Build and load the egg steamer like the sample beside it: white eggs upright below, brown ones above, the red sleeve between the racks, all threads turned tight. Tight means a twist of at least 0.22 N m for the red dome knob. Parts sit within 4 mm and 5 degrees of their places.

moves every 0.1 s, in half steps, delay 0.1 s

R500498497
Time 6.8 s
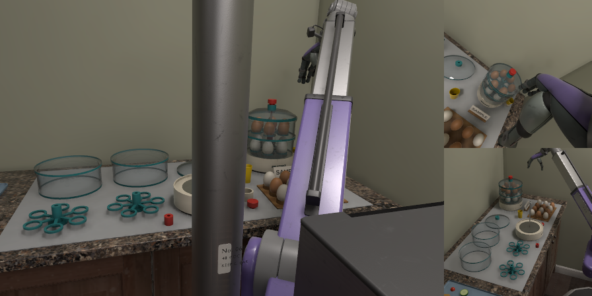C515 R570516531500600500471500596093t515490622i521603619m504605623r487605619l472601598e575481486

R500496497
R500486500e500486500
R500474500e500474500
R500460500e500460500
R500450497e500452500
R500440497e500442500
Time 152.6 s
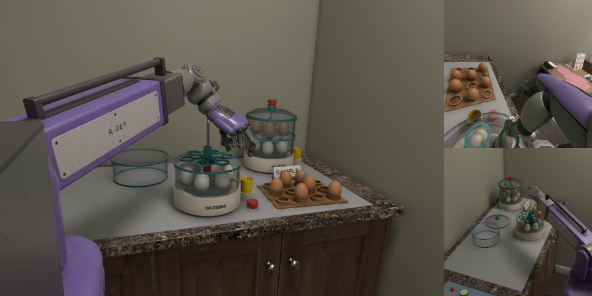C515 R513559471516596525587499450055t515513622i524583623m506583623r492531578l481532571e467517446

R605542537479480511500t500500499i500501500
R604546539479482511500t500505499i500497500m500496499r500500498l501500499
R599554538480482510500t500501500i500500499m500500499r500500499l501500500
R596556538481482508500t500502500i500499500m500499500
R593558536485484506500t500499500m500502500
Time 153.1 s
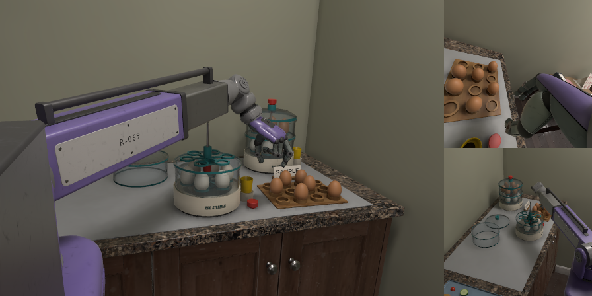C515 R537570480504600509593500464052t515514622i524581623m506580622r492531578l482532570e493522459

R593558536486484505500
R581554532490488503500m500501500
R569546528494490501500
R553536520497492500500
R541526516498494499500
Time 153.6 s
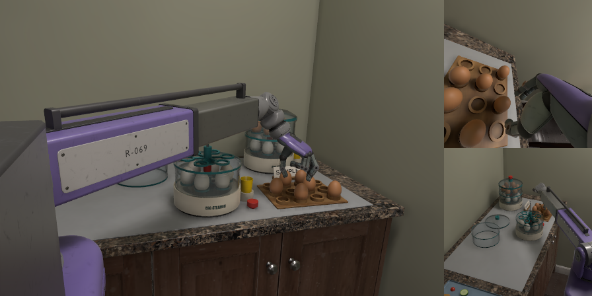C515 R557583487499600500597501475053t515513622i524581623m506582623r492531578l482532570e514532469

R520514510
R508506503
hold
hold
hold
hold
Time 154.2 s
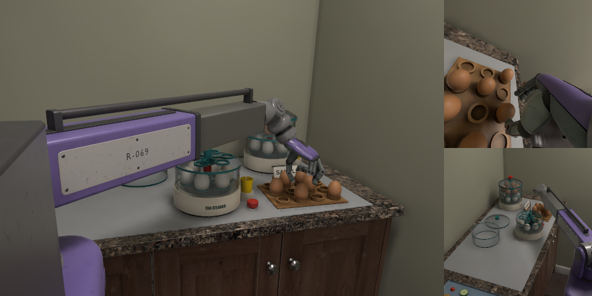C515 R561586488500600500597500477053t515513622i524581623m506582623r492531578l482532570e518536471

hold
hold
R497496500
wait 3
R498522499
R498544499
R498552499
R498542499
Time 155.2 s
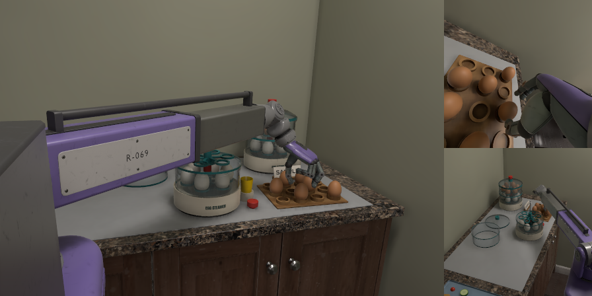C515 R561590489500600499597500477053t515513622i524581623m506582623r492531578l482532570e518539471

R498526499
hold
hold
hold
Rt500502500i500498500m500497500
Rt500505500i500494500m500493500
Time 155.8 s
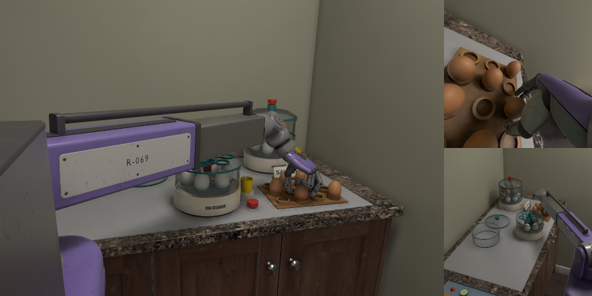C515 R561596489500600499597500477053t515513622i524581623m506582623r492531578l482532570e518544471

Rt500509500i500491500m500490500
Rt500510500i500489500m500490500
Ri500495500m500495500
R500498497t500495500i500497500m499500500
Rt500500499i500497499m500498499l500500499
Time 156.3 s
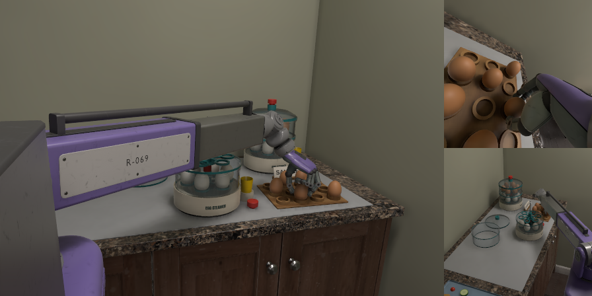C515 R561596489500600500597500477037t515520622i524572623m506572623r492531578l482532570e518544471

Rt501506498i499495499m500496498r500499496l501500497
Rt500505499m500497499l502499496
Ri499495500m500496500r500499496l502499496
R498490499r500499496l501499496
R498478499t500505499r500499496l501500497
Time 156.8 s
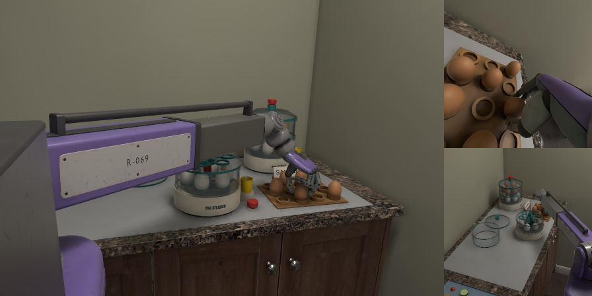C515 R561596488500600499597500477037t515518622i523570623m506570623r492530574l483531565e518544471

R487464500i500495499r500499496l501500497
R470452503501498498500m500498499r500499496
R448442508t500507499r500499496l501500498
R426434514500496500500t501508499r500499496l500500498
R410428519t501509499m500497499r500500496l500500498
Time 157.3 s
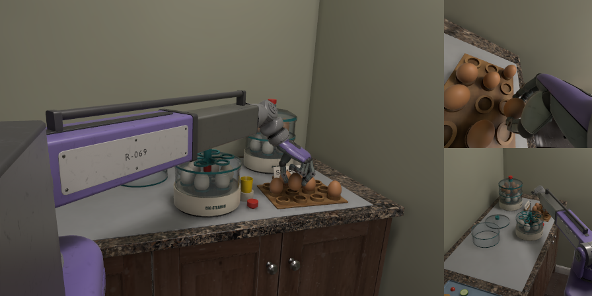C515 R555586490500600500597500478037t515518622i524569623m506569623r492529569l483530561e514537471

R401428520500496500500i499495499r500500496l500500498
R397428522t501510498i499493499m500495499l501501498
R395432526r500500497
R393436529500498503500
R391440530
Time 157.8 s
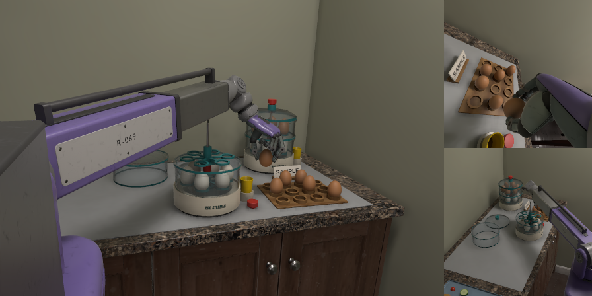C515 R531570495501600500598499480036t515518622i524569623m506569623r492529565l483531557e493523474

R388444528
R385448525500498500500
R383458521
R380466519
R380476512
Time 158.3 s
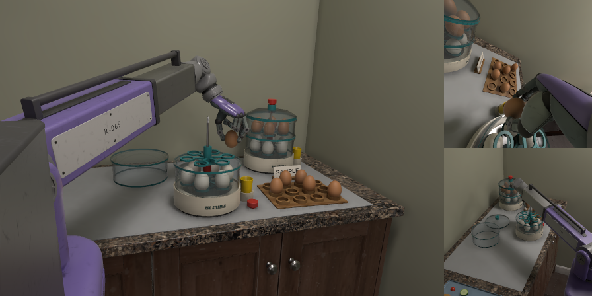C515 R504558502501600500598499481036t515518622i524569623m506569623r492529565l483531557e470512479

R384488500499496502500
R399500484
R423510466502496501500
R450516454502496501500
R471516453499494502500
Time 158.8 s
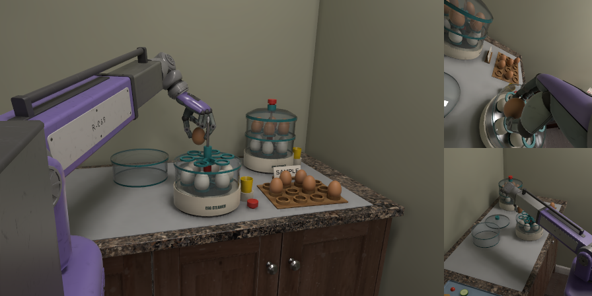C515 R480557499501600501599499484036t515518622i524569623m506569623r492529565l483531557e449511477

R489512464499496502500
hold
R500502493
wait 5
R503498500
hold
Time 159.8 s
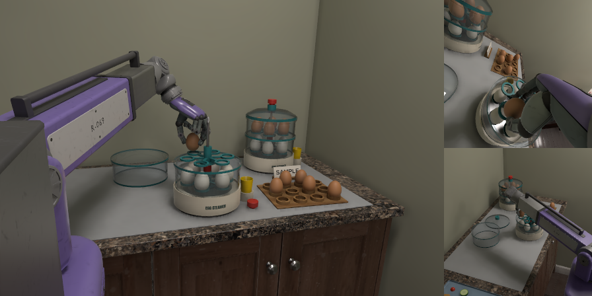C515 R477559494500600500599500486036t515518622i524569623m506569623r492529565l483531557e445513469

hold
hold
R501508498
R504516498
R506520499
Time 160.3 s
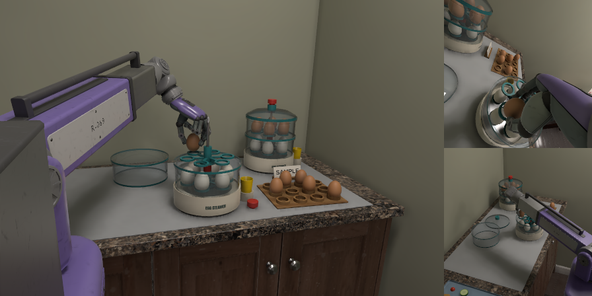C515 R478560494500600500599500486036t515518622i524569623m506569623r492529565l483531557e446514469

R504516501
hold
R500502497
hold
hold
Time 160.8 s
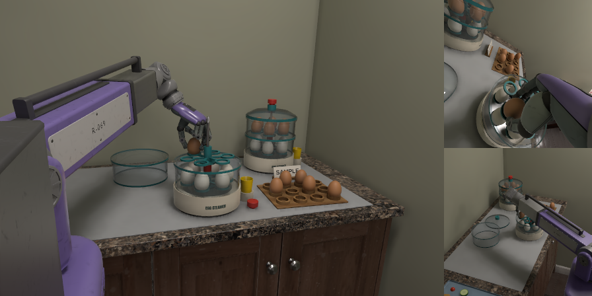C515 R478563494500600500599500486036t515518622i524569623m506569623r492529565l483531557e446517470

hold
Rt501507499i500496499m500497499
Rt500502500i500499500m500499500
Rt500499500i500501500m500501500r500500499
Rr500500499
Ri500501500m500501500r499500500
Rt500499500i500501500m500501500r499500500
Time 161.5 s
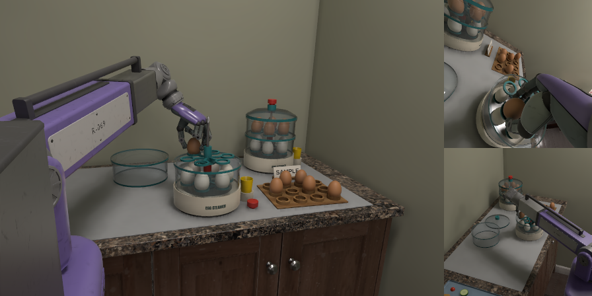C515 R478563494500600500599500486039t515516622i524570623m506570623r492529565l483531557e446517469

Rt500497500i500503500m500503500r500500499
Rt500494500i500508500m500509500r500500503l500500503
Ri500510500m500511500r500499505l500500504
Rt500498500m500508500r499502509l500500509
Rt500501500r499502507l500500505
Rt500503500l500500506
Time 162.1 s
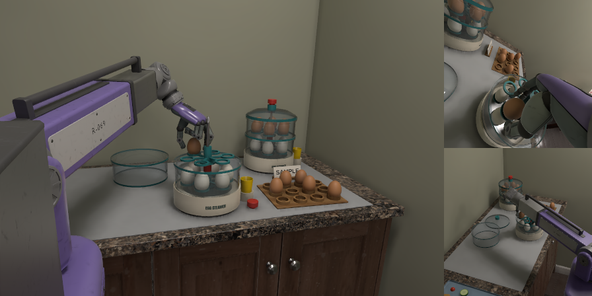C515 R478563494500600500599500486055t515510622i524580623m506581623r492529571l483531562e446517469

R500496500r500501503l500500504
R500480500r500501503l500500504
R501460498
R501446498l500501502
R502446501
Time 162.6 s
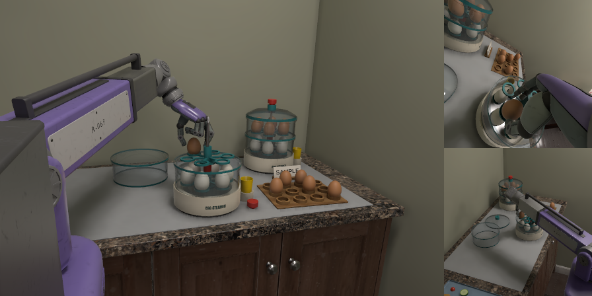C515 R478560494500600500599500486053t515513622i524581623m506581623r491531578l482531569e446514470

R504460518
R515476534500498500500l500501501
R533494543500494500500
R555506540500492500500l500501501
R578518529500490500500
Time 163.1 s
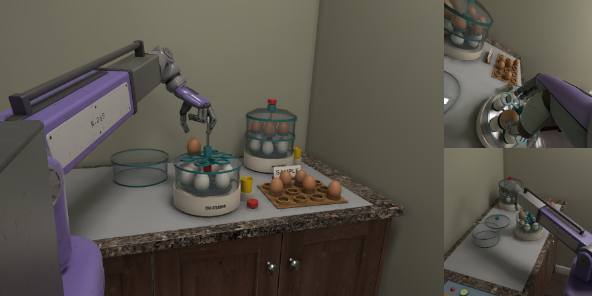C515 R481552499500600500599500487053t515513622i524581623m506581623r491531578l482532570e449507475

R599524518500488500500
R608532510500486500500
R612536505500486500500
R613538503501488498500
R613538501501488498500
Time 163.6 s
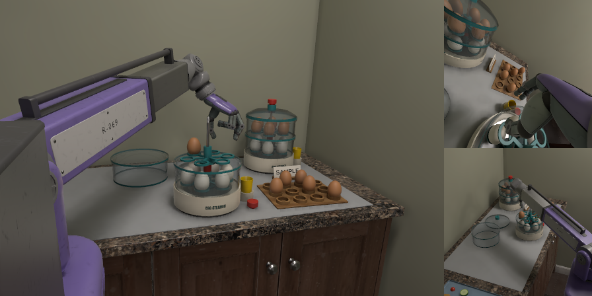C515 R503558504499600499600501497053t515513622i524581623m506581623r491531578l482532570e468512478

R613540501501488498500
R613540501501488498500
R612542502501488498500
R610542501501488498500
R610544501501488498500
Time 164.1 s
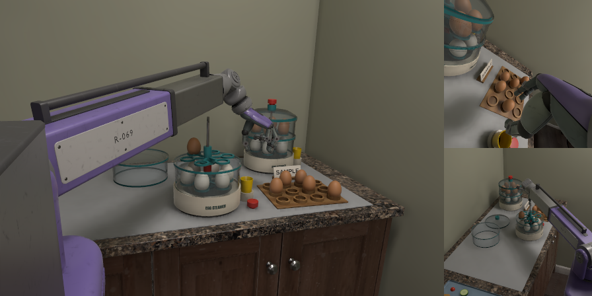C515 R530568505500600499600500507053t515513622i524581623m506581623r491531578l482532570e492520477

R610544501501490498500
R610546501501490498500
R607546501500490500500
R596542503500490500500
R582538502501492498500
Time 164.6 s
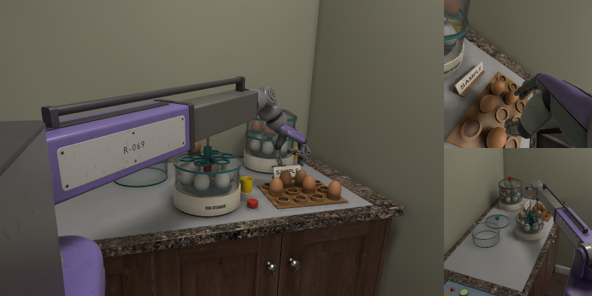C515 R559580506499600499599501517053t515513622i524581623m506581623r491531578l482532570e520531477

R563530500
R546520500501496498500
R526512499
hold
hold
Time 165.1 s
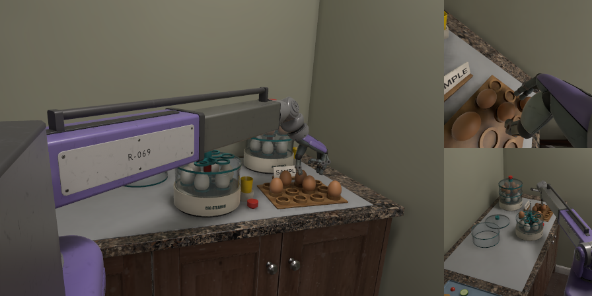C515 R572586506500600499598500520053t515513622i524581623m506581623r491531578l482532570e530536477

hold
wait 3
R496496499
hold
hold
hold
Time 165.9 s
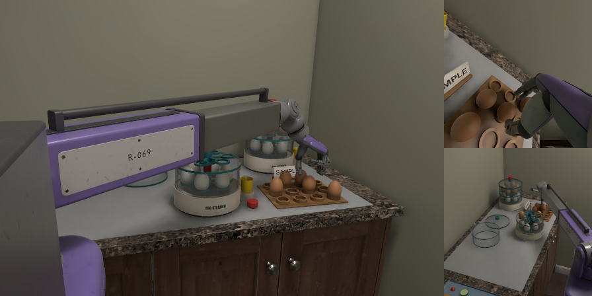C515 R571586506500600499598500520053t515513622i524581623m506581623r491531578l482532570e529536477

R500520500
R501540498
R501550498502500501500
R498542499
R498524499
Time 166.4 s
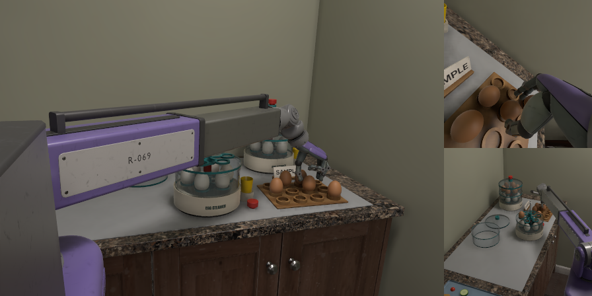C515 R572592506500600500598500520053t515513622i524581623m506581623r491531578l482532570e530541477

R498508499
hold
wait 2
Rt500503500i500498500m500496500
Rt500506500i500494500m500493500
Rt500509500i500491500m500490500
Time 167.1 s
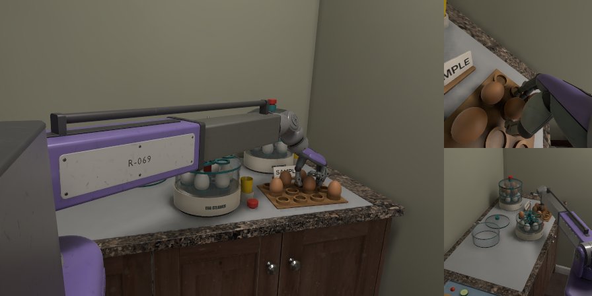C515 R572596506500600500598500520052t515514622i524581623m506581623r491531578l482532570e530544477

Rt500509500i500489500m500495500
Rt500496500i499495500m500495500
Rt500496500m500499500
Rt500502499i499498499m500497499r500499498l501500499
Rt501508498i500495499m500496498r500499496l501499496
